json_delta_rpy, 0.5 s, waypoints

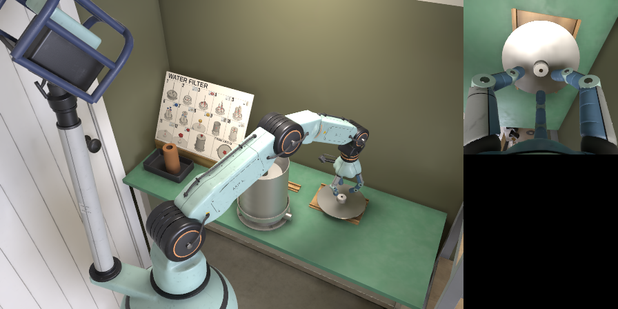R 528 -375 90, 0 0 -100, 83 -55 0, 46, tips 0 -38 146, 24 14 144, -24 14 144. Base. Camera -605 -400 1203, 70 28 -65, 33 -94 -5

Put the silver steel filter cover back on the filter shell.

{"arm": {"position": {"x": 0.4, "y": 0.0, "z": -6.7}, "rotation": {"roll": -0.1, "pitch": -0.1, "yaw": 0.0}, "grip": 0.44, "thumb": {"thumb_x": 0.0, "thumb_y": -1.0, "thumb_z": 0.5}, "index": {"index_x": 9.9, "index_y": 5.3, "index_z": 2.2}, "middle": {"middle_x": -9.2, "middle_y": 5.5, "middle_z": 2.2}}, "base": {"forward": -0.1, "left": 0.1, "turn_left": 0.0}}
